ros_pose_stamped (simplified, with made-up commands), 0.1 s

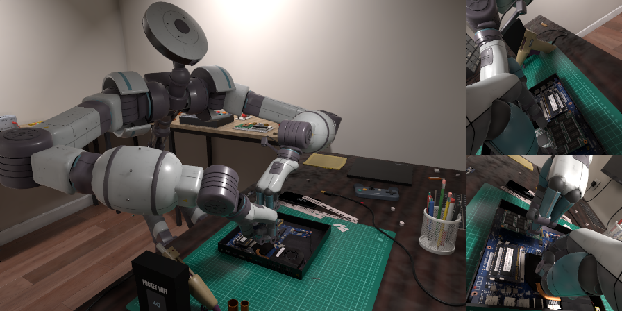R 740 -128 772, 1 6 -100, 5 100 6, 0, tips 44 96 117, 40 136 149, 8 50 80. L 664 -20 804, -2 -3 -100, -35 94 -2, 22, tips 21 -28 153, 24 -86 155, 9 -56 79. Base. Camera 1281 -628 1273, -75 59 -31, 62 78 -3
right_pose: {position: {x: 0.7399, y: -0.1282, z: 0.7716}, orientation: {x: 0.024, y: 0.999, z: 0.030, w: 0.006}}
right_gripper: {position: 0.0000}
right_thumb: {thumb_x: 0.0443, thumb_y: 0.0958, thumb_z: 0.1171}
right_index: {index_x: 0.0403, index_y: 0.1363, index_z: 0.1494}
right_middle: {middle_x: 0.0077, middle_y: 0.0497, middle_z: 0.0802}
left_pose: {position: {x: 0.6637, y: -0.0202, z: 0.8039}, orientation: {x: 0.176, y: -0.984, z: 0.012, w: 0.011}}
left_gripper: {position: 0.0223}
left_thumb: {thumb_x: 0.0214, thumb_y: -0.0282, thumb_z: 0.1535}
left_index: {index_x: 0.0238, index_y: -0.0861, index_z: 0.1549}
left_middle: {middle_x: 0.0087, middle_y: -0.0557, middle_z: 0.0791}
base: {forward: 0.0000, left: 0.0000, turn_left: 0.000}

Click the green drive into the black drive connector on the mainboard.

right_pose: {position: {x: 0.7398, y: -0.1278, z: 0.7686}, orientation: {x: 0.022, y: 0.999, z: 0.028, w: 0.006}}
right_thumb: {thumb_x: 0.0440, thumb_y: 0.0962, thumb_z: 0.1172}
right_index: {index_x: 0.0401, index_y: 0.1366, index_z: 0.1493}
right_middle: {middle_x: 0.0077, middle_y: 0.0497, middle_z: 0.0803}
left_pose: {position: {x: 0.6637, y: -0.0202, z: 0.8040}, orientation: {x: 0.176, y: -0.984, z: 0.012, w: 0.011}}
left_gripper: {position: 0.0072}
left_thumb: {thumb_x: 0.0243, thumb_y: -0.0573, thumb_z: 0.1452}
left_index: {index_x: 0.0273, index_y: -0.0581, index_z: 0.1458}
left_middle: {middle_x: 0.0086, middle_y: -0.0550, middle_z: 0.0797}
base: {forward: 0.0000, left: 0.0001, turn_left: 0.000}
